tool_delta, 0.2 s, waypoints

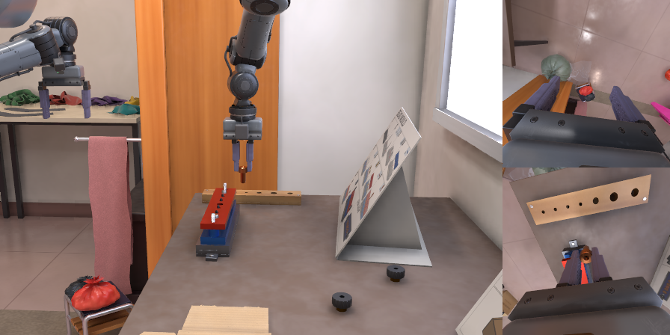R -21 342 1345, 0 100 1, 100 0 -6, 22. L -481 217 1406, 0 100 0, -100 0 -5, 94. Base. Camera 466, 0 25 97, 100 0 0

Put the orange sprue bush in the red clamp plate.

R457489480501499500478 L500500500 B500500500
